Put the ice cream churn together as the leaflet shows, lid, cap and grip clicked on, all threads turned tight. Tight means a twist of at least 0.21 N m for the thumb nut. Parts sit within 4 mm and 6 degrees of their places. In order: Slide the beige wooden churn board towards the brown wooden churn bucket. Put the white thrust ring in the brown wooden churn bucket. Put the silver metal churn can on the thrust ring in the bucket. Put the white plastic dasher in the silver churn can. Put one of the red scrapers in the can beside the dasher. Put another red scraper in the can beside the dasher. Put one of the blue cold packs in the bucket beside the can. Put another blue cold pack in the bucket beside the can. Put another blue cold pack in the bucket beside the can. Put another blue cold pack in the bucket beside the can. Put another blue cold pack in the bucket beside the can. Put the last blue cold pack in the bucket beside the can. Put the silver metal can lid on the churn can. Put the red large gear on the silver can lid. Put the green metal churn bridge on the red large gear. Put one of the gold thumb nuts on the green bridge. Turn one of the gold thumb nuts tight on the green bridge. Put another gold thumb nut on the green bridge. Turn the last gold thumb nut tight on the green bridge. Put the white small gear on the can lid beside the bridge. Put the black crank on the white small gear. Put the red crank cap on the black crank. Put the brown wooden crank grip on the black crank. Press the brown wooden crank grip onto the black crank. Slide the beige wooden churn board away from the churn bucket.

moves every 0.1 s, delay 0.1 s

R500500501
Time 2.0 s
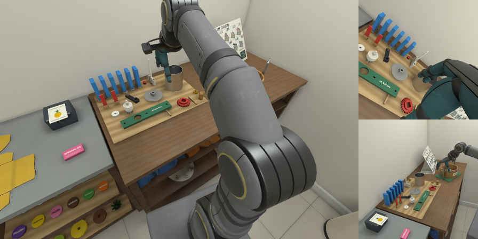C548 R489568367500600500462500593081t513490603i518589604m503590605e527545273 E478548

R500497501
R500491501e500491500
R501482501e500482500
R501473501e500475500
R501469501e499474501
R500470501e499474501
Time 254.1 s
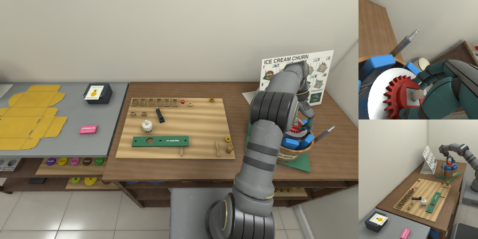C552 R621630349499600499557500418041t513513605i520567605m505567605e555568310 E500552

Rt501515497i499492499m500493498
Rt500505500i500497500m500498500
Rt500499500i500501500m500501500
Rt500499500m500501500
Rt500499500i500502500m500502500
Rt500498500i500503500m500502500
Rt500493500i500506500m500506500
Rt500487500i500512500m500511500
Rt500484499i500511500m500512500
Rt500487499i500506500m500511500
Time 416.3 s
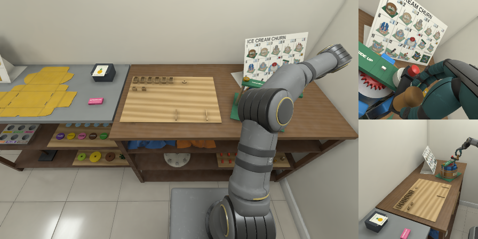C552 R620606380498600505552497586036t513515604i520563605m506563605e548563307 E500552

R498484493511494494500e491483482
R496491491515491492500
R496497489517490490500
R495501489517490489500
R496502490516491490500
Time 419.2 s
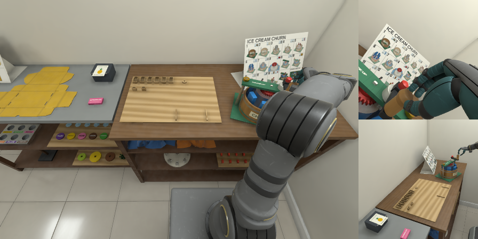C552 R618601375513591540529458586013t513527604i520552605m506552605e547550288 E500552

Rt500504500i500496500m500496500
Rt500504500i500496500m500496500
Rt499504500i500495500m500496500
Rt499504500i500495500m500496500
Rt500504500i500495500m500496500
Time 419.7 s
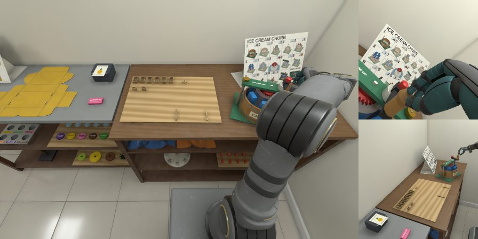C552 R618601375513591540529458586001t513532604i520546605m506546605e547550288 E500552

R500501500t500502500i500499500m499500500
R500503501t501510497i498495498m499496498
R501505502t503521490i497489495m499490495
R501506503t505531482i495484492m499485491
R501506503t504523487i496488494m499489494
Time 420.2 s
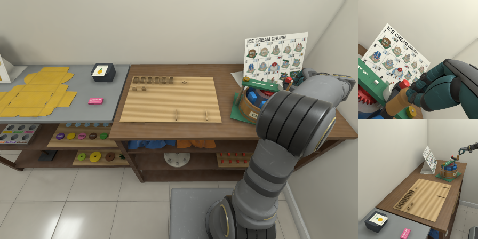C552 R618603376513591540529458586000t513539603i520541605m505542604e547550288 E500552

R501506503t502513494i497493497m499494497
R501507503t500503498i498499500m499498499
R501507503t499496501i499503501m500501501
R501508504t501508496i498496498m500497499
R502510505t503521488i496489494m500491495
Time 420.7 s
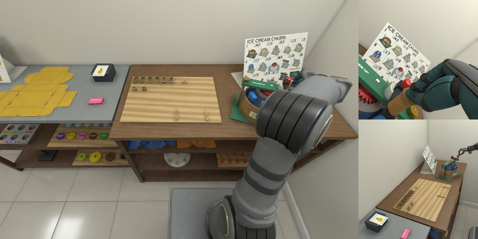C552 R619604377514591540529458586000t513540602i521541605m504540603e548551291 E500552

R502510506t504526484i495486493m499489493
Rt504524485
Rt504520489i498490495m500493496
Rt502515492i498493496m500495497
Rt502510496i499496498m500497499
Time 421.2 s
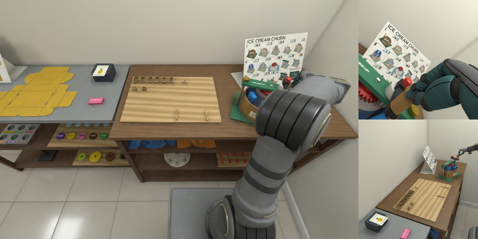C552 R619605377514590540529457586000t513542602i519539604m504538602e548551292 E500552

Rt501505498i499498499m500499500
Rt499500500i500500501m500502501
R501507506
R502509506
R502509507
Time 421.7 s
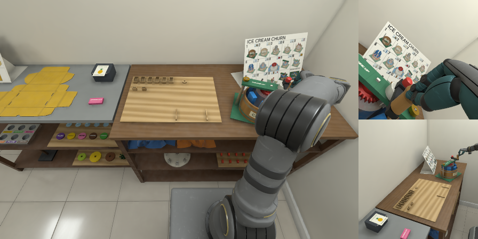C552 R619605378514590540529457586000t513541602i519539604m505538602e548551292 E500552

Rt500501500
R501509507
hold
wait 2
R502510508
R502512508
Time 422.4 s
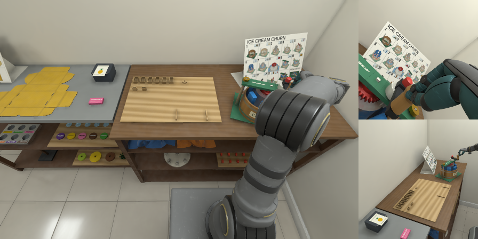C552 R619606378514590540529457586000t513540602i519539604m505538602e548551293 E500552

hold
R502511508
hold
hold
R500499505497500501500i500501500
R500489503495500502500t500495501i501508501m501509503
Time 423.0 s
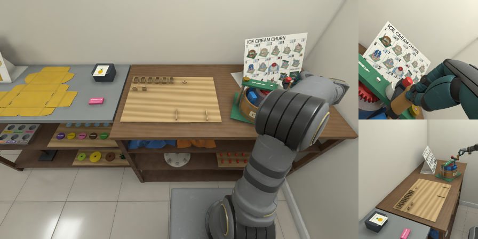C552 R620606378514590541529457585000t513540603i519538604m505538602e549551293 E500552

R501483506491500504500t500482502i502518502m501518504
R503483509486500505500t500473502i502524501m501526503
R505485512482500506500t499473503i502521500m500521503
R505488515482500506500t500484500i500516498m500520501
R504494512486501505500t500493500i499515498m500519502
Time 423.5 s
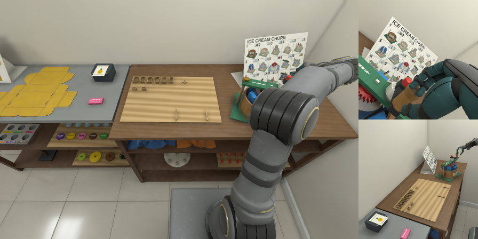C552 R619600379509596527531471591024t513519605i521557606m505554603e548553296 E500552

Ri498505499m500506500
Ri499501501m500499500
R500499500i500497501
hold
R501501501i500499500
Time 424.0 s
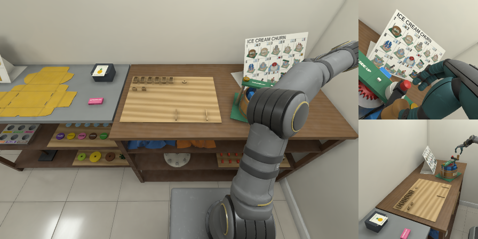C552 R620598381505599515532484593043t513512605i520567605m505567605e549558302 E500552

R502507499502500500500
R503514497503500500500
R503518496503500500500
R503518497502500499500
R502516499
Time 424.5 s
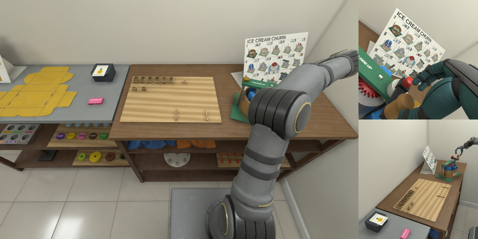C552 R621603380505598518532481593043t513512605i520567605m505567605e550558301 E500552

R501515500501500500500
R501515500
R501514500
R500510500
hold
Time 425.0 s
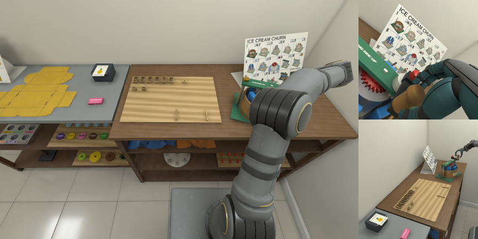C552 R621610380505598519532480593043t513512605i520567605m505567605e550558301 E500552

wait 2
Rt500503500i500497500m500498500
Rt500508500i500492500m500492500
Rt500512500i500488500m500488500
Rt500512500i500488500m500488500
Rt500502500i500499500m500499500
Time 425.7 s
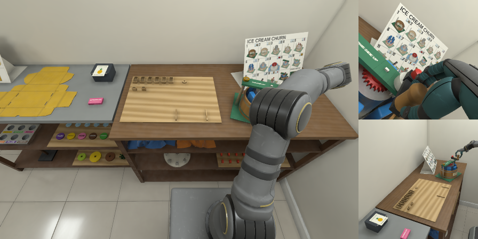C552 R621610380505598519532480593033t513516605i520562605m505562605e550558301 E500552

Rt500505498i499499499m500500499
Rt501510496i499497498m500498498
Rt501513496i499494498m500495498
Rt501510497
R498498502499501499500t501510498i499493499m500494499
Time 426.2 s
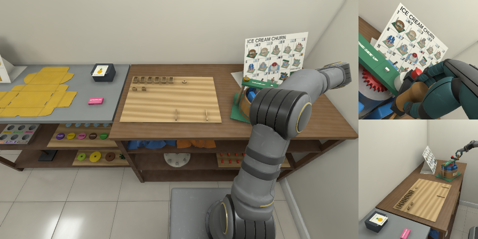C552 R621610380505598519532480593020t513524604i520556605m505557604e550558301 E500552

R496497503497501499500e494502505
Re494503505
Rt501512497
hold
hold
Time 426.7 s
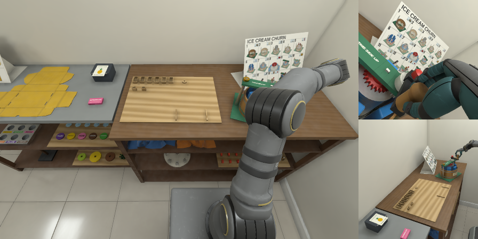C552 R620610380506598516533482593019t513523604i520555605m505555605e549559302 E500552

R498500501500501500500
R497500501500503500500
hold
hold
hold
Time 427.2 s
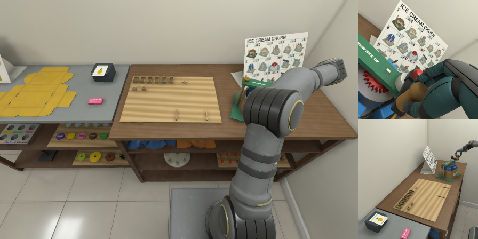C552 R620610381507598516535482592019t513524604i520555605m505555605e548558302 E500552

Rt500509498i500495499
Rt500503500i500498500m500499500
Rt500499500i500501500m500501500
Rt500499500i500502500m500502500
Rt500499500i500502500m500502500
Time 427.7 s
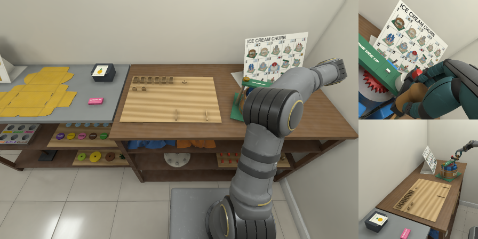C552 R620610381507598516535482592022t513522605i520556606m505556605e547558302 E500552

Rt500498500i500503500m500503500
Rt500495500i500506500m500505500
Rt500491500i500509500m500508500
Rm500507500
hold
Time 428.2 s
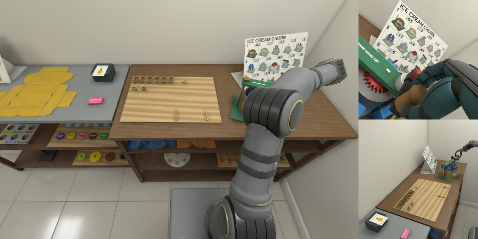C552 R620610381507598516535482592036t513515605i520564606m505564605e547558302 E500552

hold
hold
R500498500
R500488500
R500476500
R500468500
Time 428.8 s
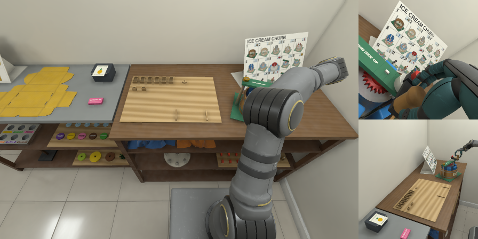C552 R620608381507598516535482592042t513512605i520566606m505566605e547558302 E500552

R500467500
R501477500
R501488500
hold
hold
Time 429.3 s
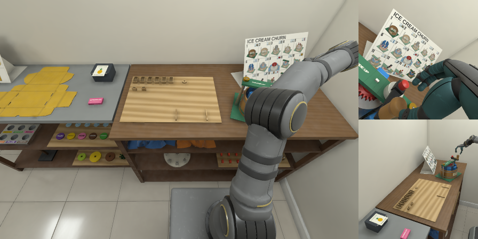C552 R620598381507598516535482592042t513512605i520566606m505566605e548557301 E500552

hold
R494500491t500501500i500499500m500499500
R486499480
R474499465
R466500457500501500500e478470445
R465506464
